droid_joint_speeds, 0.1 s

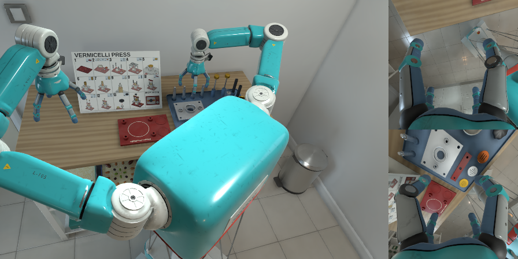R joints 92 87 -84 121 -75 82 97, 381 -339 267, 0 0 -100, -70 71 0, 103, tips 0 -59 123, 57 0 124, 0 57 124, -57 0 124. L joints 98 57 -60 93 -72 109 -28, 449 206 410, 0 0 -100, 0 -100 0, 126, tips 0 73 123, 73 0 123, 0 -73 123, -73 0 123. Torso joints 484. Base. Camera -186 401 973, 39 -56 -73, -73 -67 12

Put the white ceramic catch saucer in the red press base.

[-0.39, 0.41, -0.09, 0.16, -0.24, -0.29, -1.06, 0.16, 0.000, 0.000, 0.000, 0.000, 0.000, 0.000, 0.000, 0.000, 0.000, 0.000, 0.000, 0.000, 0.00, 0.00, 0.00, 0.00, 0.00, 0.00, 0.01, 0.00, 0.000, 0.000, 0.000, 0.000, 0.000, 0.000, 0.000, 0.000, 0.000, 0.000, 0.000, 0.000, 0.000, 0.000, 0.000, 0.00]
